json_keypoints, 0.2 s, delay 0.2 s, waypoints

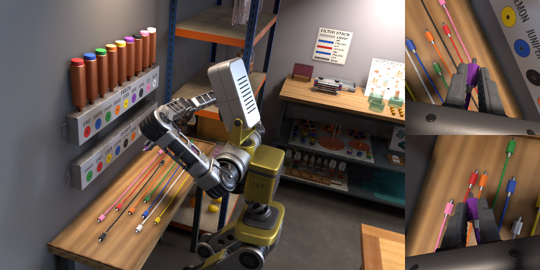R 428 -293 159, 34 -44 -83, -85 -53 -7, 15. L 401 80 256, 47 34 -81, 79 -57 22, 15. Base. Camera -236 1294 1038, 29 -84 -46, -92 -37 10
{"right": {"points": [386.7, -240.6, 258.7, 442.6, -283.7, 160.1, 412.9, -302.3, 157.7]}, "left": {"points": [343.8, 39.7, 353.7, 414.4, 69.9, 259.9, 386.7, 89.9, 252.0]}, "base": [0.0, 0.0, 0.000]}

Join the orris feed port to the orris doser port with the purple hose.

{"right": {"points": [375.7, -229.1, 274.5, 436.5, -260.9, 175.6, 423.6, -276.1, 174.6]}, "left": {"points": [337.8, 1.9, 402.6, 413.1, 17.0, 309.8, 401.0, 32.4, 304.7]}, "base": [-0.1, 0.1, 0.000]}
